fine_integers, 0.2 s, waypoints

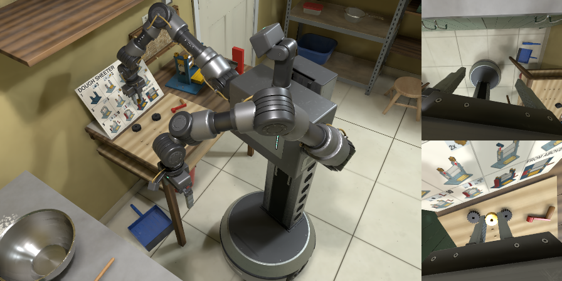R 281 -697 139, -5 -6 -100, -99 -15 6, 24. L 528 7 328, 0 0 -100, 0 -100 0, 110. Base. Camera 810 557 1213, -42 -54 -73, -75 65 -5
28104,-69744,13888,23268,-19870,49,2420,52776,678,32843,-31412,4,12,11000,0,0,0

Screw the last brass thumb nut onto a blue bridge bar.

13058,-78755,19565,25629,-16180,-162,0,52772,697,32856,-31414,3,-2,11000,87,2,-12
